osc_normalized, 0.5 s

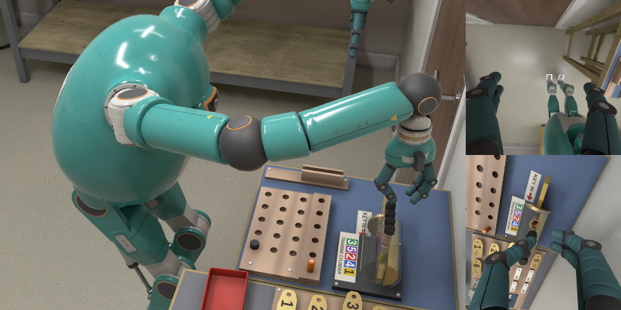R 627 -295 165, 7 2 -100, 92 39 7, 21, tips 0 -20 146, 12 18 146, -12 18 146. L 495 223 203, 0 0 -100, 0 -100 0, 126, tips 0 75 145, 12 -74 147, -12 -74 147. Base. Camera 492 -1180 974, -17 74 -65, 98 22 0

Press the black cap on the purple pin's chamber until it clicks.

[0.004, 0.002, -0.095, 0.000, 0.000, 0.000, 0.67, 0.000, 0.000, 0.000, 0.000, 0.000, 0.000, 0.000, 0.000, 0.000, 0.000, 0.000, 0.000, 0.000, 0.000, 0.000, -1.00, 0.000, 0.000, 0.000, 0.000, 0.000, 0.000, 0.000, 0.000, 0.000, 0.000, 0.000, 0.000]
